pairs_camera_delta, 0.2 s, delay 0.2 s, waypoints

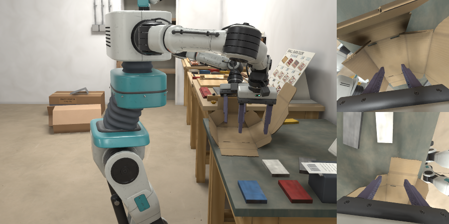R 311 65 1292, 2 88 48, -99 -4 11, 80. L 285 36 1516, -8 95 -32, 97 0 -24, 60. Base. Camera 1225, 0 -97 -23

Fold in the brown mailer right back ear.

R: position x=+35 y=+46 z=+12 rotation rx=+1.1 ry=+0.0 rz=-0.3 | L: position x=-1 y=+46 z=+8 rotation rx=-4.9 ry=-8.0 rz=+3.0 | base forward=+0 left=+0 turn_left=+0.0
